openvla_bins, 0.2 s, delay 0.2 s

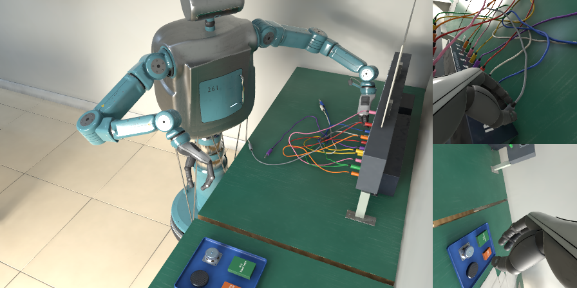R -58 128 1277, -7 99 12, 98 9 -18, 24, tips 15 27 124, 21 67 125, 4 66 125. L 665 -96 1806, 36 66 66, 39 -75 54, 14, tips 14 -30 125, 20 -59 126, 4 -59 125. Base. Camera 1114, -4 -78 -62

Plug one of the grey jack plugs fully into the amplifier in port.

128 128 128 128 128 128 64 128 128 128 128 128 128 128 128 128 121 126 132 103 140 121 51 129 127 128 129 128 128 128 128 128 128 128 128
